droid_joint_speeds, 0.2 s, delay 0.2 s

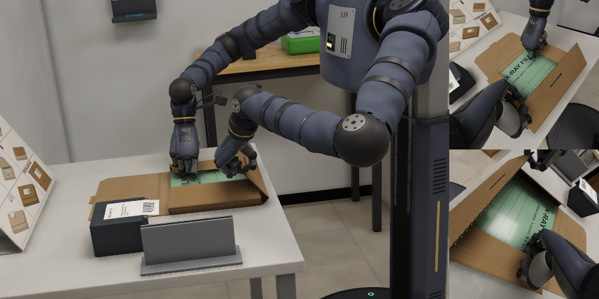R joints 49 52 -71 104 69 -64 -22, 446 -212 9, -10 -30 -95, 33 89 -32, 5, tips 17 33 105, 18 62 108, 6 43 74, -10 40 66, -21 39 59. L joints 54 35 -76 115 60 -68 46, 381 14 69, -41 -9 -91, -75 60 28, 0, tips 21 -39 106, 19 -55 107, 7 -45 63, -10 -43 56, -22 -42 51. Torso joints 697. Camera 813 1284 616, -27 -90 -34, -94 32 -9

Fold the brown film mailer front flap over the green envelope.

[0.00, 0.00, 0.00, 0.01, -0.01, 0.00, 0.01, 0.87, 0.000, 0.000, 0.000, 0.000, 0.000, 0.000, 0.000, 0.000, 0.000, 0.000, 0.000, 0.000, 0.000, 0.000, 0.000, 0.08, -0.32, -0.07, -0.62, 0.27, -0.19, -0.38, 1.00, 0.005, 0.044, 0.027, -0.007, -0.037, 0.027, 0.000, 0.000, 0.000, 0.000, 0.000, 0.000, 0.000, 0.000, 0.000, 0.000]
